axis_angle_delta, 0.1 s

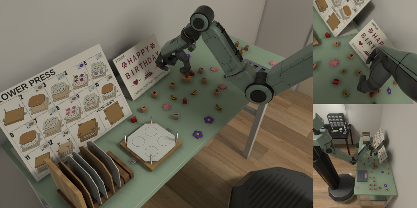R 597 255 107, -10 -11 -99, 89 44 -14, 29, tips 21 23 130, 22 89 131, 8 53 90, -14 48 79. Base. Camera -67 930 823, 55 -47 -69, -66 -75 -1

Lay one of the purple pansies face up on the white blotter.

position: 1.8 -4.9 0.1; rotation: 0.23 0.02 0.97 3.1; gripper: 2.7; thumb: 0.0 0.1 0.0; index: 0.0 -0.1 0.0; middle: 0.0 -0.1 0.0; ring: 0.1 0.0 0.0
